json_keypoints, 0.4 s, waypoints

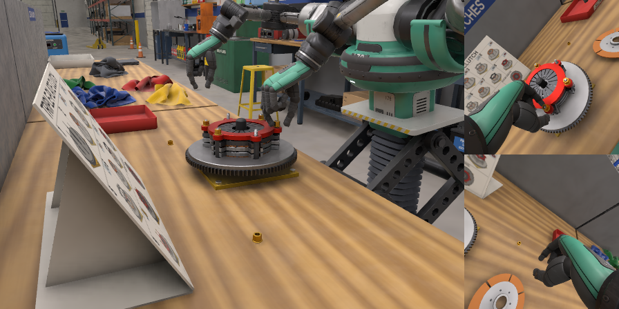R 450 -291 160, -1 0 -100, 99 -17 -1, 9, tips 15 29 125, 15 64 126, 6 43 74, -10 40 66, -22 39 60. L 375 46 121, -2 0 -100, -93 37 2, 9, tips 14 -29 124, 15 -64 125, 7 -44 70, -10 -41 64, -22 -40 57. Base. Camera 796 820 342, -35 -88 -32, -93 37 -1
{"right": {"points": [450.7, -291.3, 280.4, 435.3, -288.8, 160.5, 464.2, -293.7, 160.3], "thumb": [15.2, 29.5, 124.6], "index": [15.1, 64.3, 125.7], "middle": [6.2, 43.4, 74.0], "ring": [-10.1, 40.1, 66.5], "little": [-21.6, 38.9, 59.9]}, "left": {"points": [377.5, 46.1, 240.6, 361.8, 51.7, 120.8, 389.0, 40.8, 120.3], "thumb": [14.4, -29.4, 124.4], "index": [15.4, -63.9, 125.0], "middle": [6.6, -43.5, 69.7], "ring": [-10.0, -41.4, 63.6], "little": [-22.0, -40.2, 57.3]}, "base": [0.0, 0.0, 0.000]}

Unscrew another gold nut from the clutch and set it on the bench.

{"right": {"points": [451.1, -291.5, 280.6, 435.4, -289.1, 160.7, 464.8, -294.0, 160.5], "thumb": [15.3, 29.2, 124.7], "index": [14.8, 64.7, 125.6], "middle": [5.9, 42.9, 73.4], "ring": [-10.2, 40.0, 66.6], "little": [-21.2, 38.9, 60.2]}, "left": {"points": [380.1, 46.2, 242.5, 370.5, 57.5, 122.5, 385.8, 32.5, 122.5], "thumb": [14.6, -29.5, 124.4], "index": [15.3, -63.8, 125.0], "middle": [6.1, -43.4, 72.9], "ring": [-10.0, -40.2, 65.1], "little": [-20.8, -39.9, 58.9]}, "base": [0.1, -0.1, 0.000]}
